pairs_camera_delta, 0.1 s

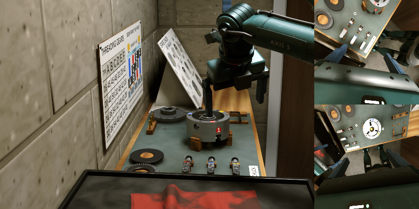R 181 -228 1113, 3 95 30, 16 -30 94, 110. L 172 -1 952, 10 73 67, 96 -25 14, 110. Base. Camera 505, -3 -95 -30

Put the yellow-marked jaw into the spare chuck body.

R: position x=+0 y=+0 z=-1 rotation rx=-0.1 ry=+0.0 rz=+0.0 | L: position x=-3 y=+2 z=+20 rotation rx=-5.9 ry=+7.4 rz=+5.3 | base forward=+0 left=+0 turn_left=+0.0
